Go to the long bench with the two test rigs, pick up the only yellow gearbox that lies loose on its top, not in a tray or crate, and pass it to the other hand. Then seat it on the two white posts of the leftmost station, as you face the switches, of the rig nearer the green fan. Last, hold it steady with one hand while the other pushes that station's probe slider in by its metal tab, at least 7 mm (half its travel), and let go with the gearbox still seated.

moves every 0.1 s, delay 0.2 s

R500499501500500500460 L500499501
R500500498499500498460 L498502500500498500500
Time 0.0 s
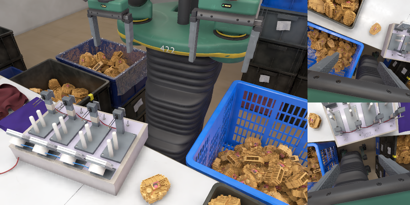C539 R465587428500600500409500540110e479484497 L535570371500600500409500541110e562487443

R500501493498500496460 L494507497500496500500
R499502485497500493473 L487516493500492500500
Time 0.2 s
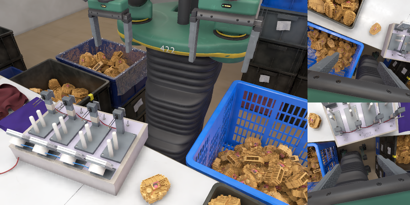C539 R465587428500600500408500540096e479484497 L535570371500600500408500540110e562487443

R499504477496499489500 L481524489500487500500
R498505471495499486500 L476531487500484500500
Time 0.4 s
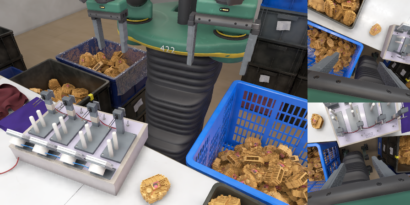C539 R465587426504600498409505540067e479485496 L533572370500600500407500537110e562488441

R498506468494499485500 L474534485499483500500
R498506467493500484500 L473535485499482500500
